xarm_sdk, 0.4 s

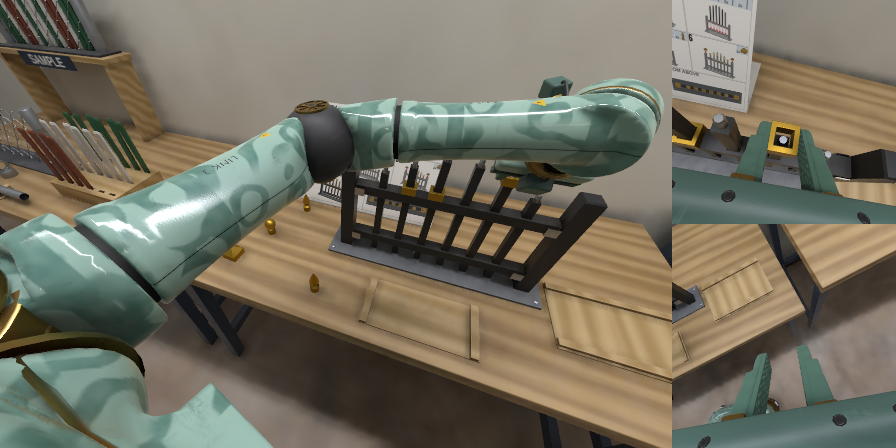R 409 -463 393, 50 0 -87, 0 -100 0, 28. L 685 21 287, 69 19 -70, 26 -97 0, 28. Base. Head 35 44. Camera 181 47 549, 59 42 -69, 58 -82 0
right.set_servo_cartesian([408.7, -462.8, 393.1, 180.0, -30.1, 0.0])
right.set_gripper_position(219)
left.set_servo_cartesian([684.9, 20.9, 287.2, -179.7, -45.6, 14.9])
left.set_gripper_position(214)
base.move(0.0, 0.0, 0.0)
head.move(35.3, 43.8)

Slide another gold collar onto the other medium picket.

right.set_servo_cartesian([408.1, -462.8, 393.8, 180.0, -30.2, 0.0])
left.set_servo_cartesian([684.3, 21.1, 278.0, -179.7, -45.6, 14.9])
left.set_gripper_position(1)
